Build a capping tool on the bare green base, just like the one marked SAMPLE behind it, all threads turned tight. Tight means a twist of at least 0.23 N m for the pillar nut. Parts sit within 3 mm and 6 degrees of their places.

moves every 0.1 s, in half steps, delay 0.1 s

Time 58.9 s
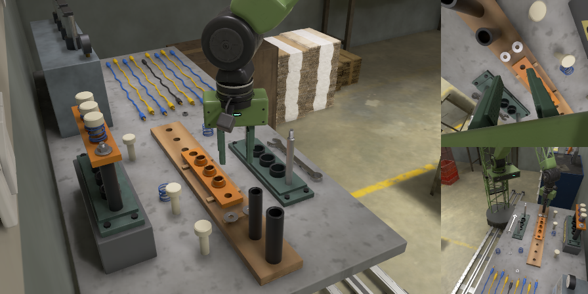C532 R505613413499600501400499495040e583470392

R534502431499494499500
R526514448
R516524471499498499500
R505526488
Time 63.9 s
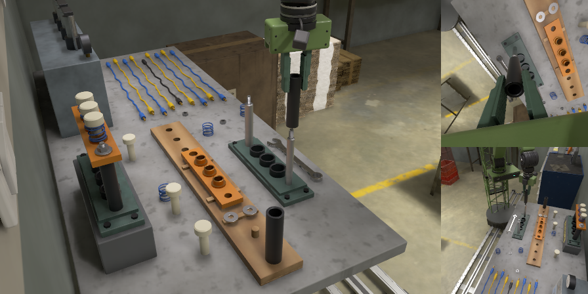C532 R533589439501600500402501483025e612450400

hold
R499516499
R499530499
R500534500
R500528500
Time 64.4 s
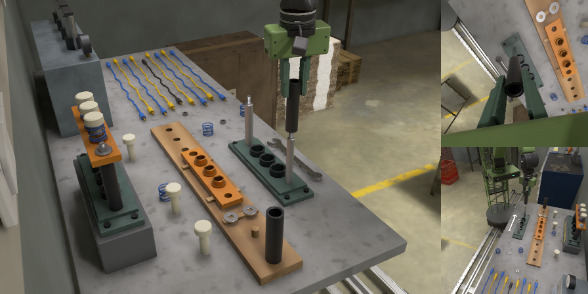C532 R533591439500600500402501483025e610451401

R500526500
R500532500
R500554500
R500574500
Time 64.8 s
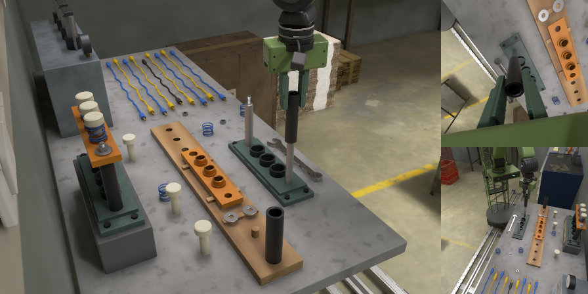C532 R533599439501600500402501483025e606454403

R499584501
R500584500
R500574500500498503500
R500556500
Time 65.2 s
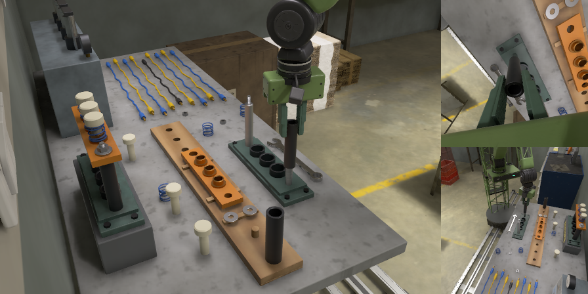C532 R533617439501600500402501483025e597463407

R500536500
R499522499
hold
R500500500
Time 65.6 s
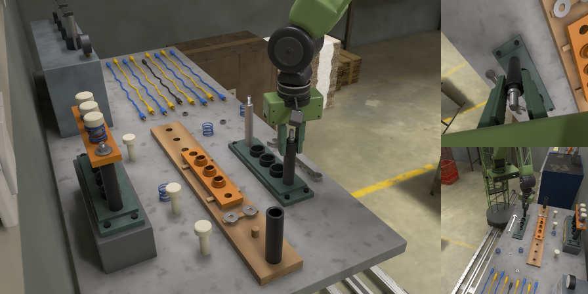C532 R533626439500600500402500482025e592468410

hold
hold
R500500500500500500510
R500500500500500500508
hold
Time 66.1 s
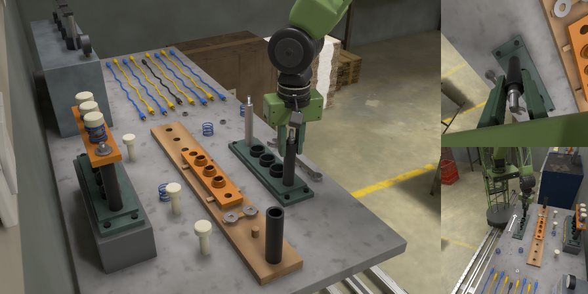C532 R533626439500600500402500482029e592468410

hold
R500490500
R500472500
R500444500
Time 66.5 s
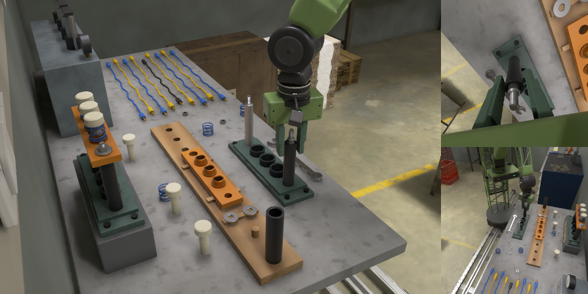C532 R533625439500600500402500482033e593467410

R500418500
R498408493500492500512
R495414482500478500500
R490432464500466500500
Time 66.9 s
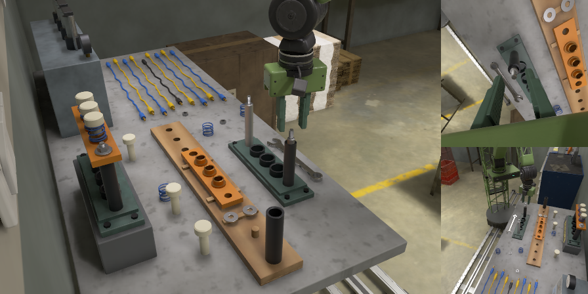C532 R533610439500600500402500480036e601459405

R486450444500462500500
R481468431499462499500
R478482423499462499500
R478494420500462500500
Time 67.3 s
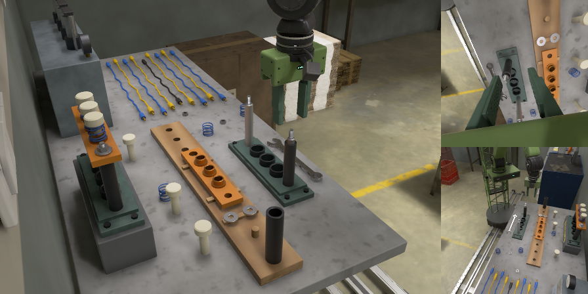C532 R529598425500600500413500451045e605453396

R479500419500462500500
R478504420500462500500
R478510420500462500500
R478514420500462500500
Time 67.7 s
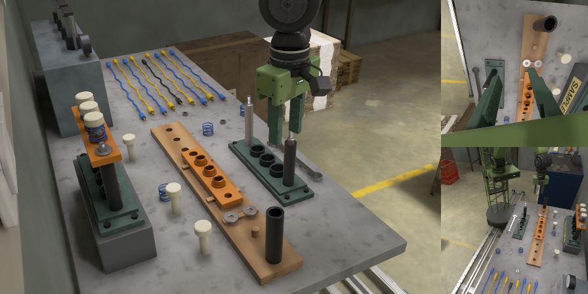C532 R525598408500600501430500428045e603452386

R478520423500462500500
R480530427499462499500
R481542431499462499500
R485554445500464500500
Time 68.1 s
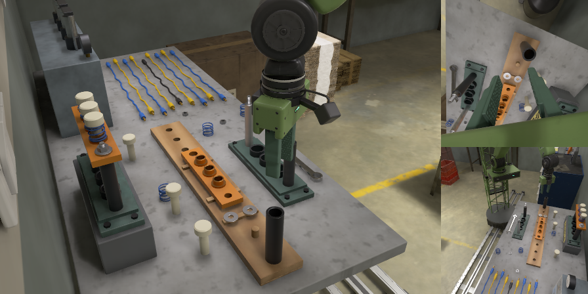C532 R521603392500600500454501411045e598454378

R490558464499468501500
R496552480499476501500
R498540493500486500500
R500522497
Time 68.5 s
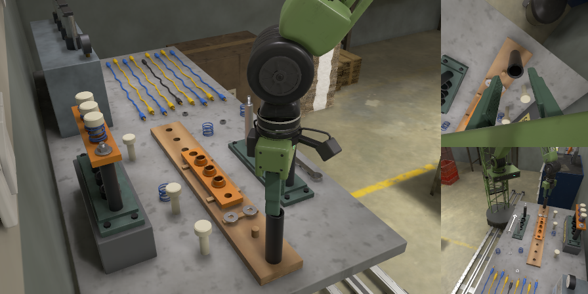C532 R519615385500600500473500404045e590460374

R500510500
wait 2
R500500500
R500504500
R500510500
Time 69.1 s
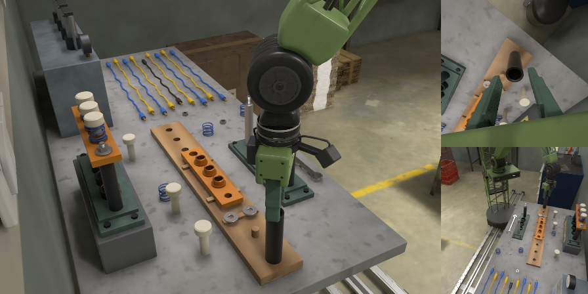C532 R519617384500600500474500403045e588462374

R500512500
R500512500
R500510500
R500510500
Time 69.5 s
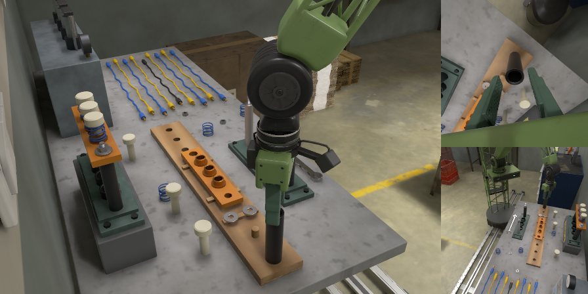C532 R519619384500600500474500403045e587463374

R500512500
R500512500
R500512500
R500512500
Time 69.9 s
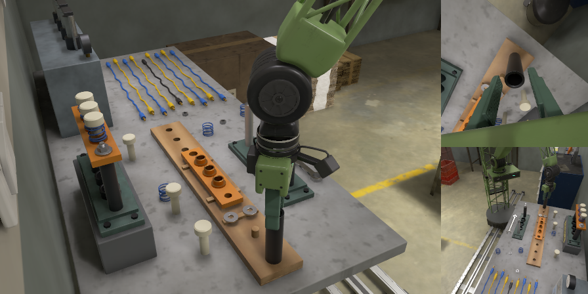C532 R519622384500600500474500403045e585464374

R500512500
R500512500
R501510499
R500512500
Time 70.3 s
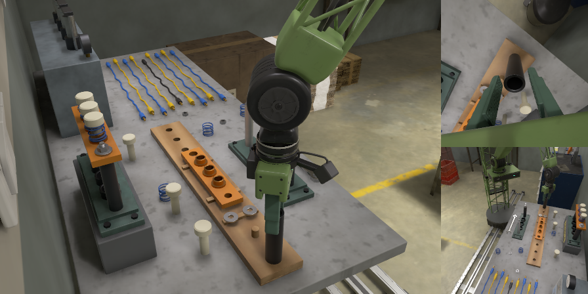C532 R519624384500600500474500403045e584466374

R500512500500500500476
R500508500
R500504500
R500502500
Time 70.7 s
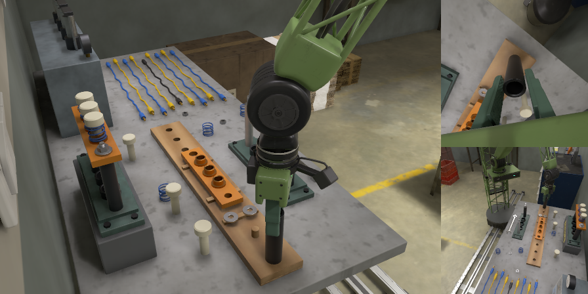C532 R519626384500600500474500403030e582467375

hold
hold
R500484500
R500460503500498500500
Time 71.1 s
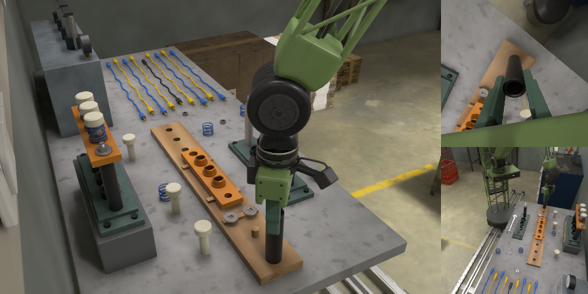C532 R519626384500600500474500403030e582467375

R500432511500488500500
R500418527500480500500
R497420554500472500500
R496430578500464500500
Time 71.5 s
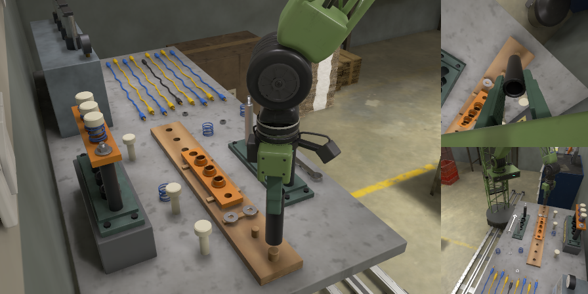C532 R519617386500600500480500402030e590460375

R494444595500462500500
R495454601500462500500
R495462604500462500500
R493466605500462500500
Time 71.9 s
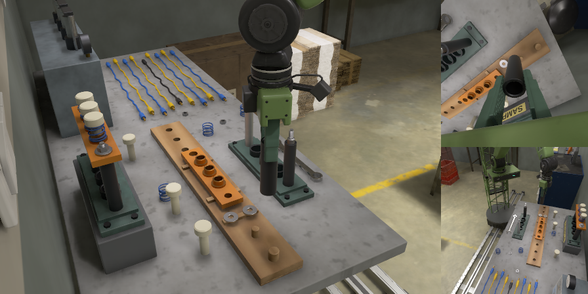C532 R518602406500600500510500400030e597457385

R493466605500462500500
R495466606501462501500
R495466606501462501500
R495466606500464500500
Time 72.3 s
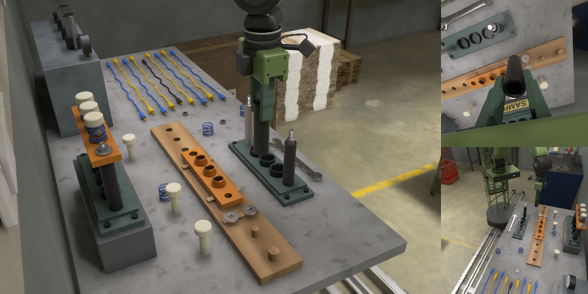C532 R516595426500600499534499406030e599457397

R493468605500464500500
R493466605501462501500
R495466606503462500500
R495470606503462500500
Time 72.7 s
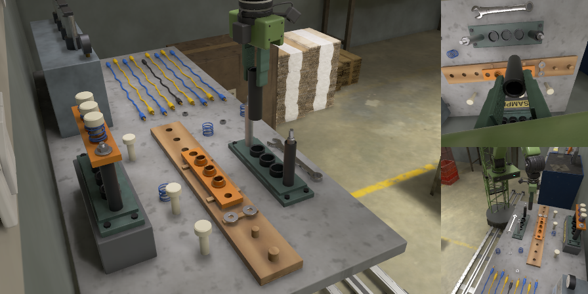C532 R515588449500600499559499419030e601460408

R493478605500464500500
R494484598500466500500
R496504578500470500500
R497522551501478501500
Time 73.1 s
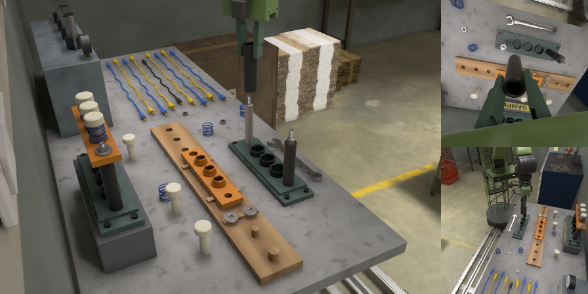C532 R513582475500600500581499441030e600466420

R498528526501488501500
R499526507
R500514500
hold
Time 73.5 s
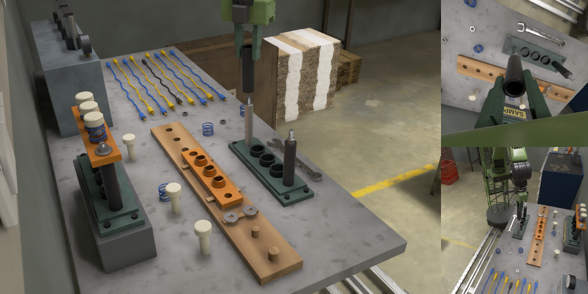C532 R513588482500600500587500451030e598470425

hold
hold
R501514499
R503530497
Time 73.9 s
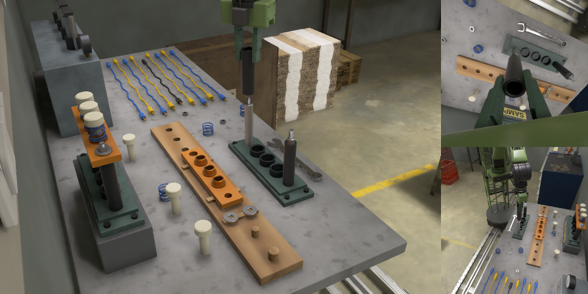C532 R513589482500600500587500450030e598471425

R501534499
R501530499
R501528501
R500532500
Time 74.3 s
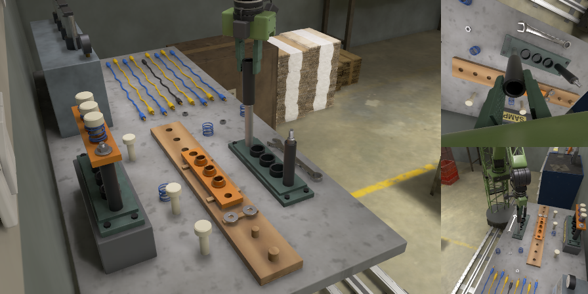C532 R513596481500600500587500450030e596473426

R500550500
R500572500
R500586500
R500584500
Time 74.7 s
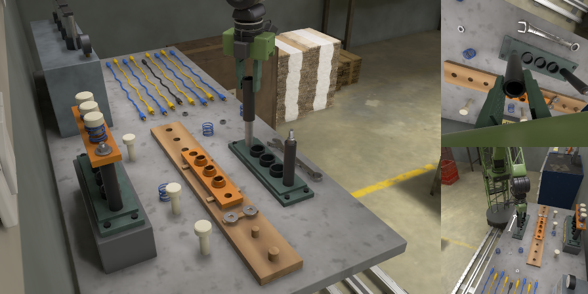C532 R513609481500600500587500450030e592478429

R501570499
R501558499
R500538500
R500520500
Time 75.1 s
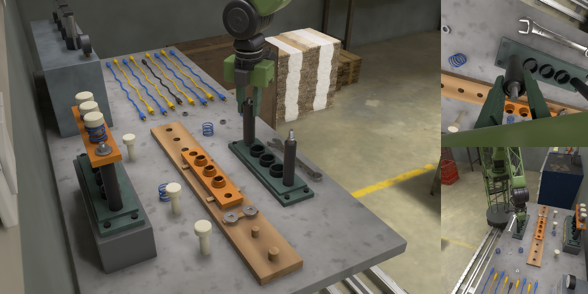C532 R513624481500600500587500450029e587485432

R500506500
hold
hold
R500500500500500500510
R500500500500500500508
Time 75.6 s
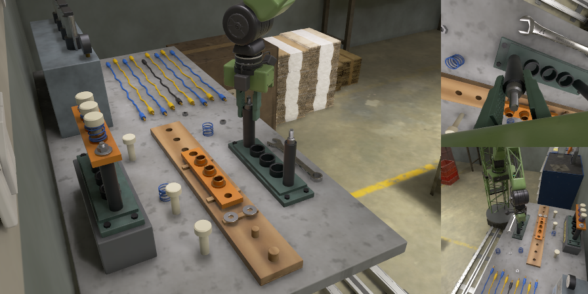C532 R513626481500600500587500450029e586487433

hold
hold
R500490500
R500470500
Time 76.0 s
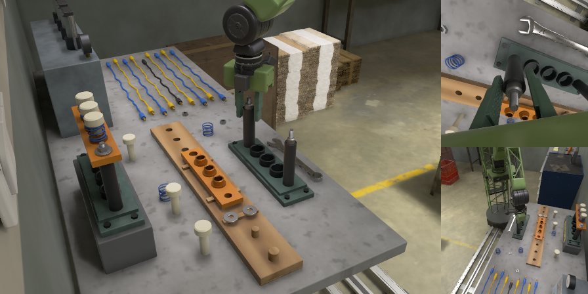C532 R513626481500600500587500450038e586487433

R500442500500500500526
R500416500
R497408492500492500500
R489418482500478500500
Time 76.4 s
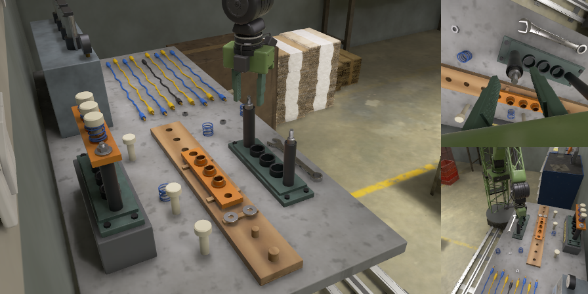C532 R513612481500600500587500451058e590481430

R476446464500468500500
R461478445500464500500
R453506433499462499500
R450526430499462499500
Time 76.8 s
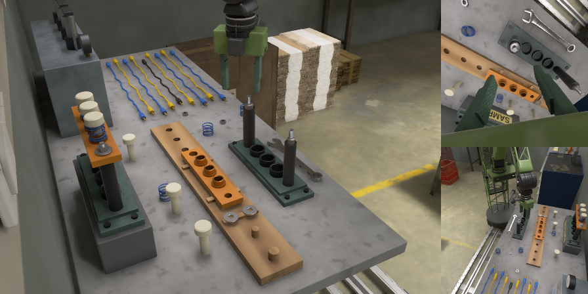C532 R507602472500600500596500473064e591476423

R452538431500462500500
R453546433500462500500
R456552435500462500500
R459562444500462500500
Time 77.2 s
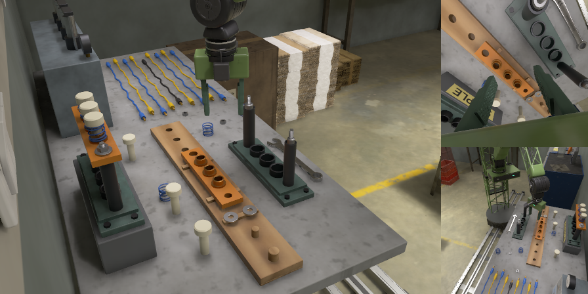C532 R498609459500600500600500498064e583480416

R465568449500460500500
R470576459499460501500
R477578468499464501500
R489574482500468500500
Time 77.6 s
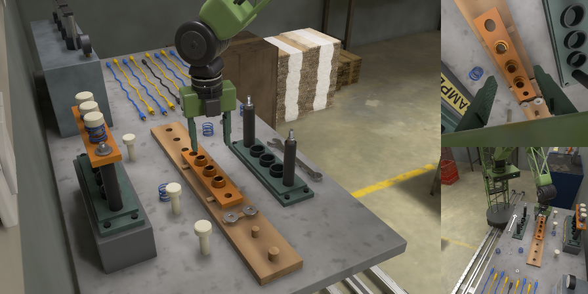C532 R490624448500600500596500528064e573489412

R494560492501476501500
R497544497501488501500
R500524497500496500500
hold
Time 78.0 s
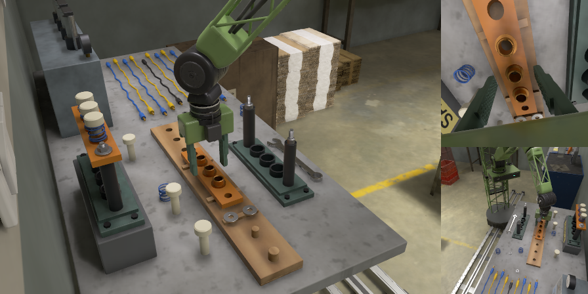C532 R488638445500600500590500544064e567496412

R500502500
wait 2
R500502500
R500506500
R499510501
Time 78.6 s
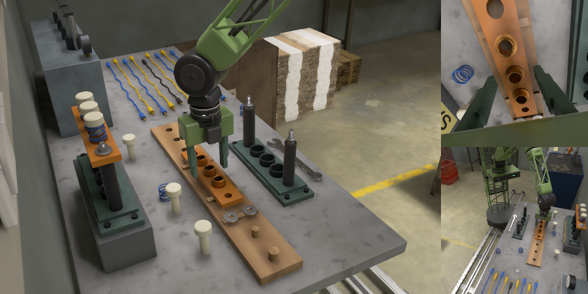C532 R488639445500600500590500544064e567497412

R499512501
R501512501
R501512501
R500510500
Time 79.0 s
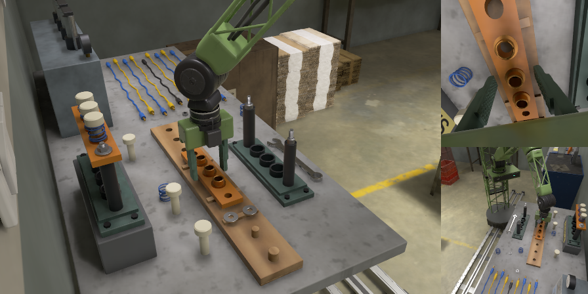C532 R488641445500600500590500544064e566499413

R500510500
R500510500500500500477
R499508501
R499506501
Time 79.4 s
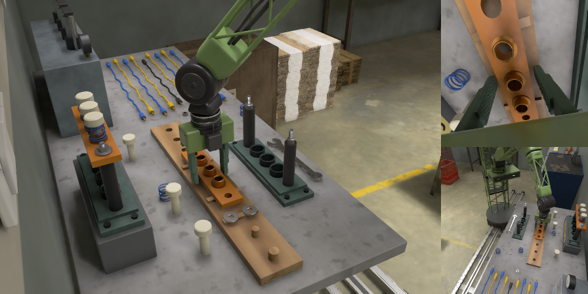C532 R489643446500600500590500544061e565500413

hold
hold
R500484500
R504464501
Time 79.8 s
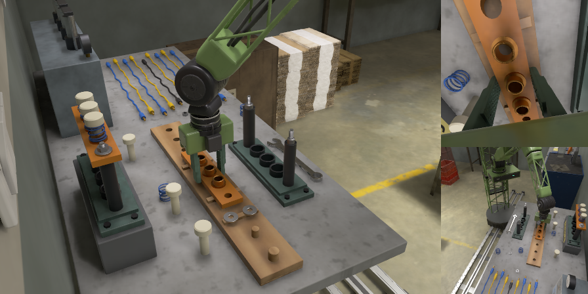C532 R488644446500600500590500544049e565500413

R514434505
R527412512
R540408518
R553412522
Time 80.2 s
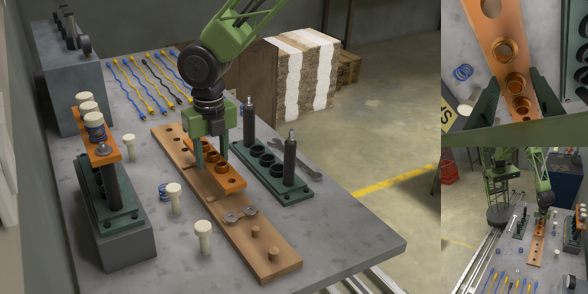C532 R490635446500600500590500544049e571492412

R562418527500502500500
R566420528
R571426529
R572432531499502499500
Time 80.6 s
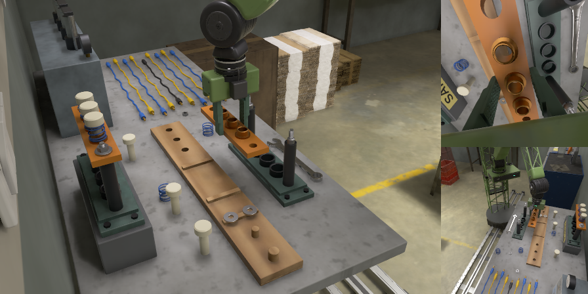C532 R504615452500600501590500544049e584477413

R571442529
R565460527
R549490520
R532516516
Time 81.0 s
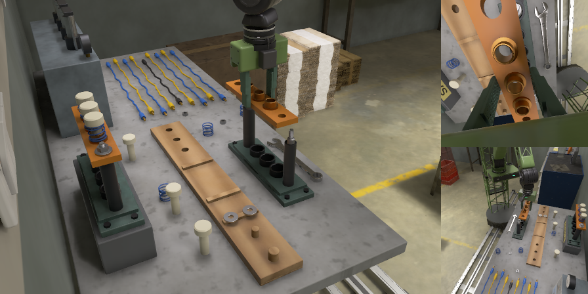C532 R517604458500600500590500543049e597466415

R515526508
R504522501
R501510499
hold
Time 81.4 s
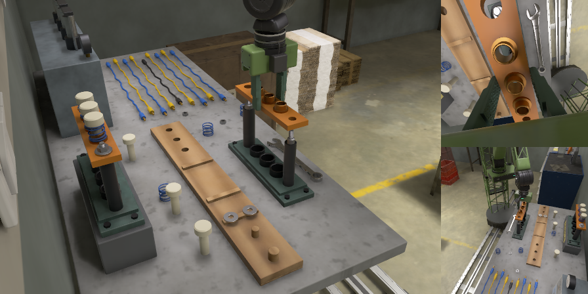C532 R523608461500600500590500543049e597467417

hold
R500498500
hold
hold
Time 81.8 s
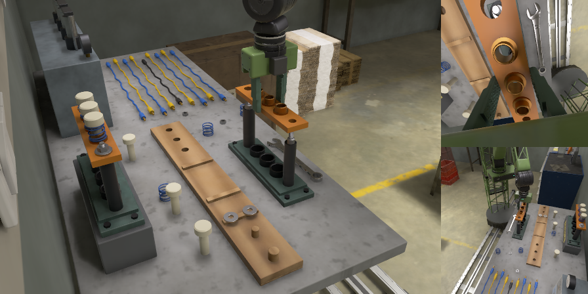C532 R523608461500600500590500543049e597467417

hold
R500510500500502500500
R500524500
R500530500500502500500
R500526500
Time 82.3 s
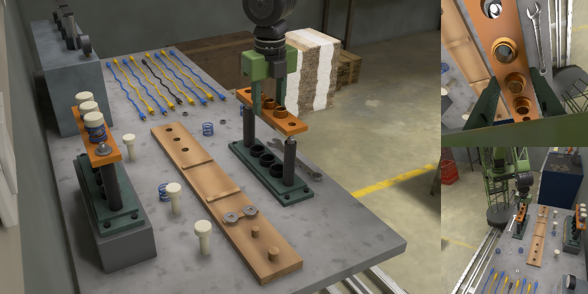C532 R523611461500600500591500542049e596469418

R500520500
R500516500
R500510500
R500508500
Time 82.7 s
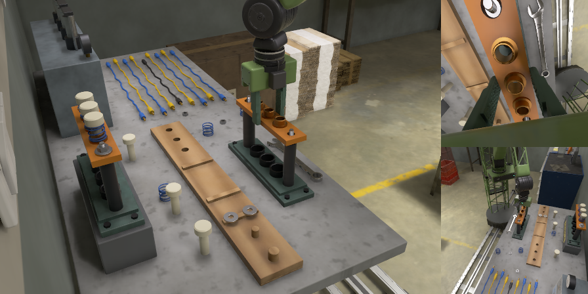C532 R523616461500600500591500542049e594471419

R500504500
hold
hold
R500502500500500500510
